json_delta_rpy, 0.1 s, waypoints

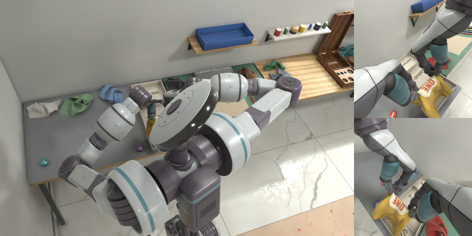R 467 -305 242, -15 16 -98, 99 2 -15, 0, tips 20 48 154, 30 65 155, 5 63 154. L 500 -213 241, -24 -3 -97, -78 61 17, 0, tips 22 -45 154, 31 -63 155, 6 -60 154. Base. Camera -303 412 1531, 43 -44 -78, -61 -79 10

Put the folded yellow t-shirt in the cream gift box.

{"right": {"position": {"x": -23.3, "y": -25.8, "z": -10.7}, "rotation": {"roll": 1.0, "pitch": 2.6, "yaw": -0.5}, "thumb": {"thumb_x": 5.0, "thumb_y": 33.6, "thumb_z": -14.4}, "index": {"index_x": -1.9, "index_y": -22.9, "index_z": -10.2}, "middle": {"middle_x": 1.0, "middle_y": -8.9, "middle_z": -4.7}}, "left": {"position": {"x": -22.8, "y": -25.3, "z": -10.3}, "rotation": {"roll": 0.5, "pitch": 2.6, "yaw": -0.4}, "thumb": {"thumb_x": 3.1, "thumb_y": -33.7, "thumb_z": -14.4}, "index": {"index_x": -3.1, "index_y": 21.5, "index_z": -10.6}, "middle": {"middle_x": 0.2, "middle_y": 9.8, "middle_z": -5.7}}, "base": {"forward": 0.1, "left": 0.4, "turn_left": 0.0}}
